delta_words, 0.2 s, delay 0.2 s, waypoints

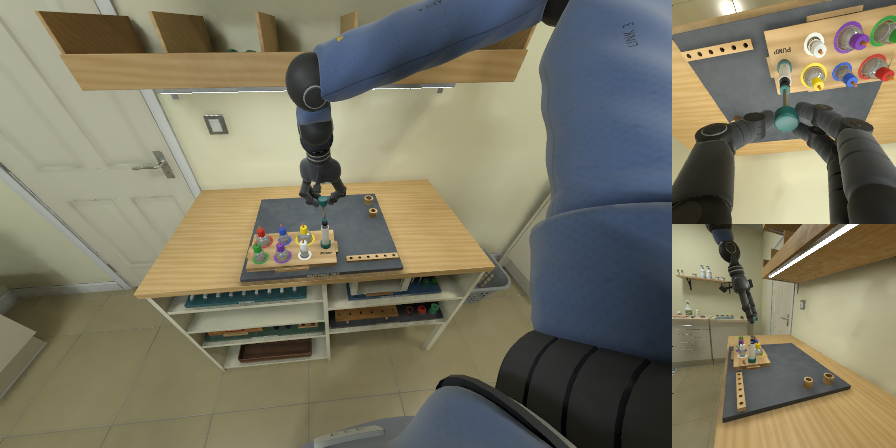R -40 415 590, 2 95 31, -99 -2 13, 22, tips 0 -22 176, 15 23 178, -15 22 178. Base. Head -20 41. Camera 672, 0 66 75, 100 0 0

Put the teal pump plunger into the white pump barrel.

R down 2 tipaway 0 close 15t500514494i500488496m500488496 B500500500
